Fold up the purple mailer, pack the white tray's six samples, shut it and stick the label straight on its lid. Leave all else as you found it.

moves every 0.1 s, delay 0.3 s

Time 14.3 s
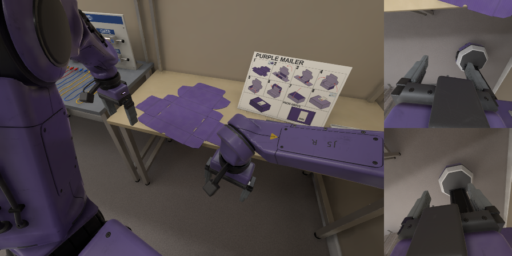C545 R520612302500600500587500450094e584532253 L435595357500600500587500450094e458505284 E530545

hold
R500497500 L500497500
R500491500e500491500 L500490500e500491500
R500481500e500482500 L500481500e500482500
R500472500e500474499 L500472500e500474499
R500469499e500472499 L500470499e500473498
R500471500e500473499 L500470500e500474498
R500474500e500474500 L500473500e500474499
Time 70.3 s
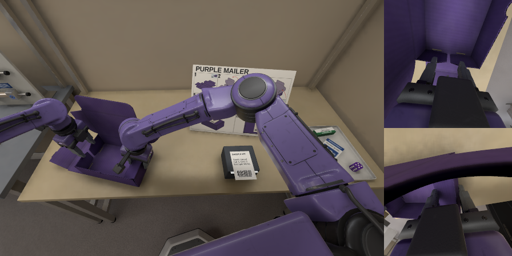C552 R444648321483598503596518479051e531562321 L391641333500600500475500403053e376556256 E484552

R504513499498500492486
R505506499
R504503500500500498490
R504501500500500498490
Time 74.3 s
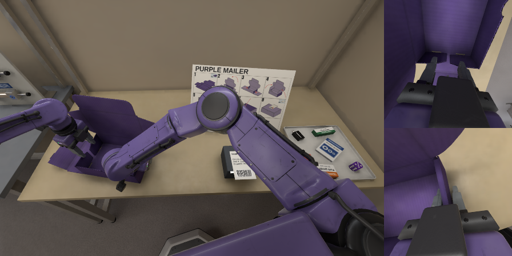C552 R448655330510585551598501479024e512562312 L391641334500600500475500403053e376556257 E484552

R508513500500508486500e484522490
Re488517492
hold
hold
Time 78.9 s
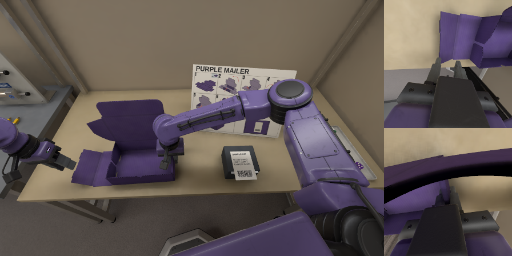C552 R479652326500600500600500509013e558568324 L387634311525597504597475498034e369547232 E484552

L503538502499497500495
R500500500500500499500
L501505499501500500495
hold
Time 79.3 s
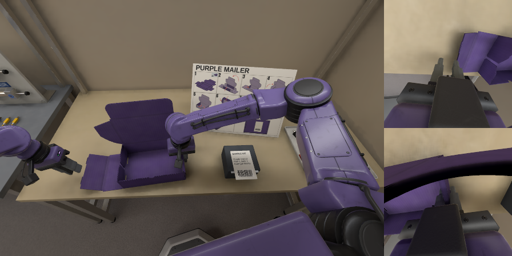C552 R487651327499600500599501515013e566566324 L387647312526597503596474514024e370550238 E484552

R500500500
R500500500500500500490 L501499501
L506497503500500496500
R500500500 L511495504501500493500
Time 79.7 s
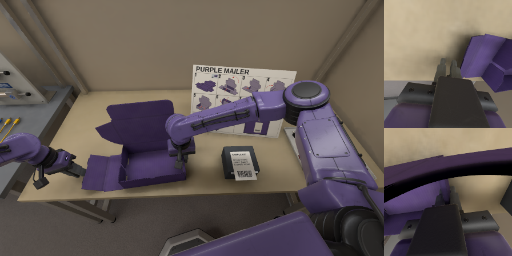C552 R487652327500600500599500515013e566569324 L388653312526596504595474515014e370552241 E484552

L514495504502500489500e495513494
L513496503502500487500
L513496502502500486503
L512496502502500485504
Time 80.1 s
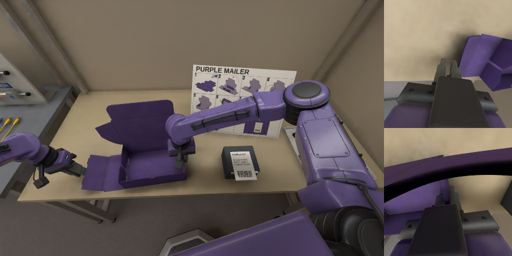C552 R487652327500600500599500515013e566568324 L390652313529595504594470515014e370553241 E484552

L516492502503500484500
L519486503503500482508
L522479503503500485500
L523475503502500489514
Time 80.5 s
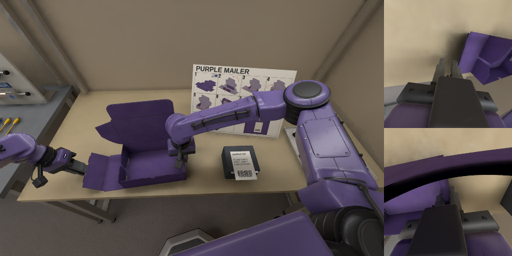C552 R487652327500600500599500515013e566568324 L394650314544590506588455514018e368557238 E484552

L527475504501500493500
L531478505501500494516
L537484506501500494500
L541489506501500494514
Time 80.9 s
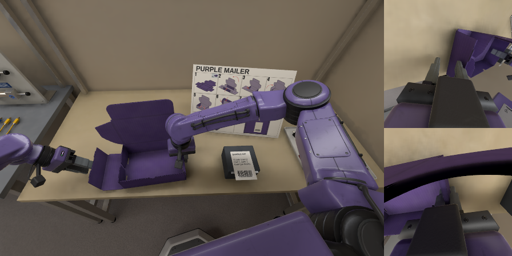C552 R487652327500600500599500515013e566568324 L401645315559580509579440512040e367560236 E484552

L544496506
L546501506500500498505e506498517
L542502506500500502500e508494519
L536501505499500506495e510489519
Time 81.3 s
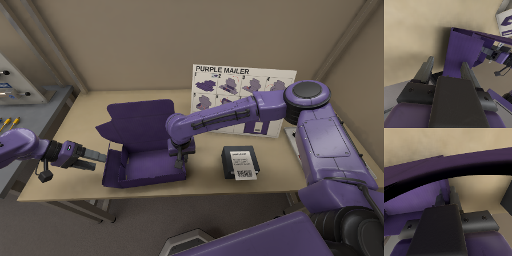C552 R487652327500600500599500515013e566568324 L413638317565575510575434511070e368558237 E484552

L525502504498500511500
L517504502498500515495
L510507501498500517500
L507508501497500518495
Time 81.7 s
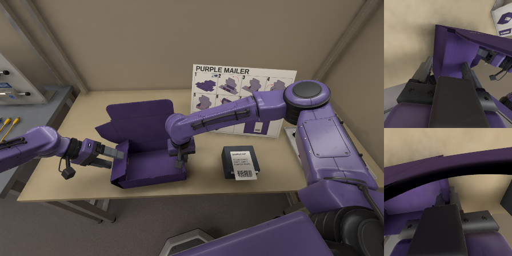C552 R487652327500600500599500515013e566568324 L428638319564576510575435512069e370555243 E484552

L504510501497500518500
L502511501497500518500
L500512500498500517500
L500513500498500516495
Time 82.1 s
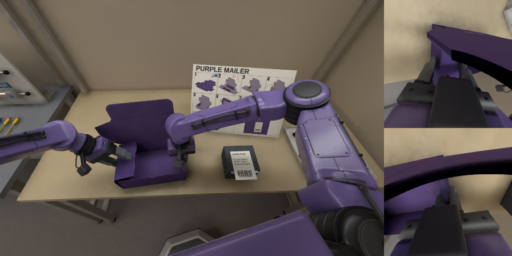C552 R487652327500600500599500515013e566568324 L433640319549587508586451513059e377546251 E484552

L499514499498500515500
L498515499498500514496
L497516499498500513500e527493520
L497517499498500513496
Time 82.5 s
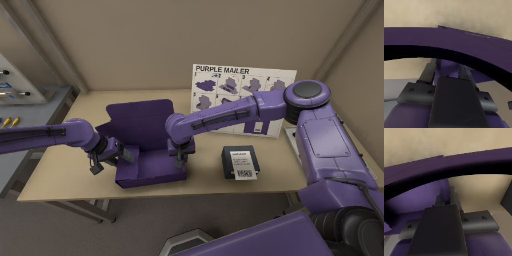C552 R487652327500600500599500515013e566568324 L433644320530595505594470515055e387537259 E484552

L495521499497500516500
L493524499497500518491
L494519500498500514500
L495512500499500508486
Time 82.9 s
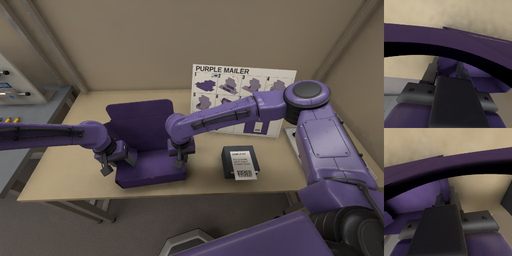C552 R487652327500600500599500515013e566568324 L432649319514599503598485515047e397534266 E484552

L494506499
L494503499499500502490
L495501499499500502490
L497499500500500502490
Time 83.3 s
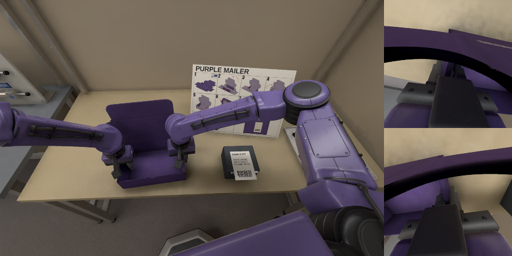C552 R487652327500600500599500515013e565568324 L430656319498600500599502515027e408534273 E484552

L499498500500500501491
L500499500500500502492
L500500500500500502493
L500500500500500502493
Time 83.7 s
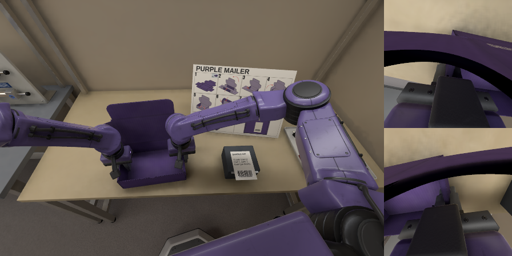C552 R487652327500600500599500515013e566568324 L429656319498600500599502515016e408534273 E484552

hold
hold
hold
hold
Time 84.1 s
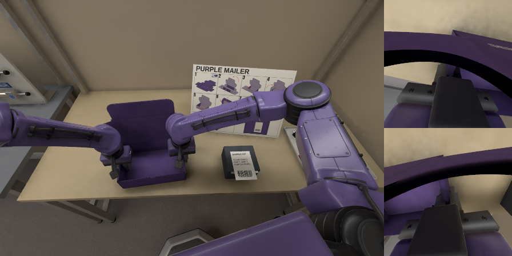C552 R487652327500600500599500515013e566568324 L429656319498600500599502515013e409534273 E484552

hold
R500500500500500499507 L501500500500500501507
Le514495503
Le527490505
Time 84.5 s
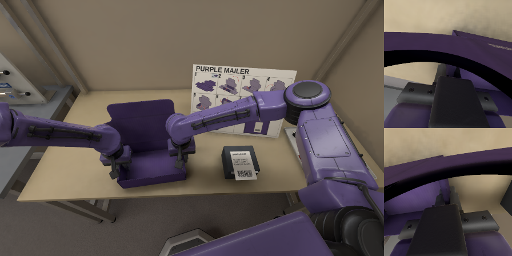C552 R487652327500600500599500515013e566568324 L429656319498600500599502515013e409534273 E484552

R500500500500500500500 L501500500500500501507e538487506
L501499500e542488506
Le541491505
L500499501500500502500e540493504
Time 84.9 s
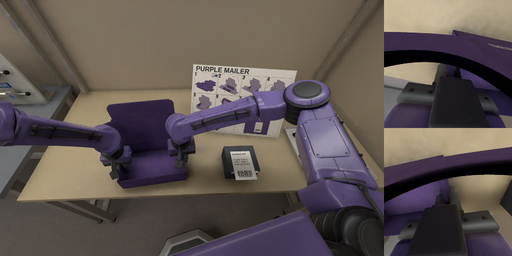C552 R487652327500600500599500515014e566568324 L429656319498600500599502515013e412532274 E484552

Le538496504
Le537498503
Le537499502
Le536501502
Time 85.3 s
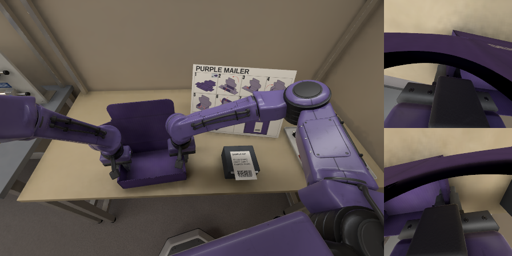C552 R487652327500600500599500515014e566568324 L429656319498600500599502515013e424529276 E484552

L499499505508500502500
L499498511518500503500
R499500499 L498496516528500504500
L497494517532500504500
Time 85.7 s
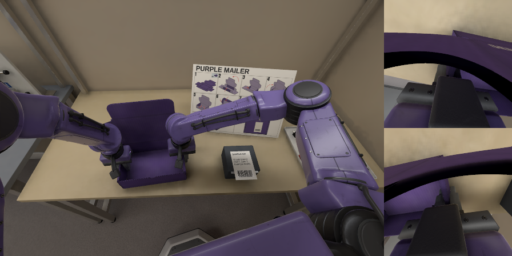C552 R487652327500600500599500515014e566568324 L429656319498600500599502515013e435528276 E484552

R499500499499500500507 L497492518533499504500
L497492518533499503507e486500500
L498497514525499502500e486506504
L498505508515499501500e489511508
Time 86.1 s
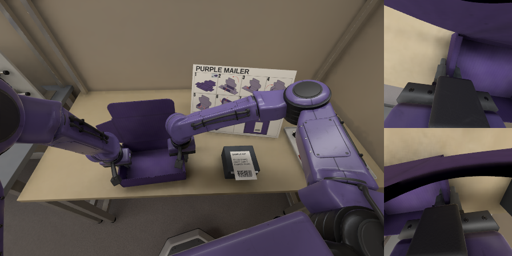C552 R487652328500600501599500515014e566568324 L428655323495597524599501515014e437526274 E484552

L499511504507499501507e496513509
L499512502e502512509
L499513501
R500501500501499499507 L499513500
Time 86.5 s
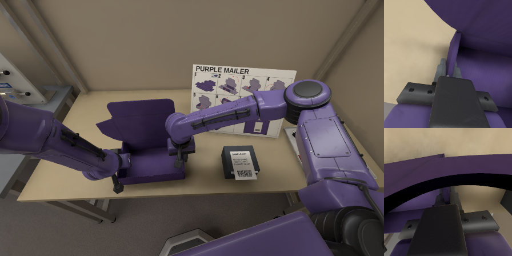C552 R487651328500600500599500514014e566568324 L428654328493585551599500514014e432526275 E484552

hold
hold
hold
L499510500504498501510
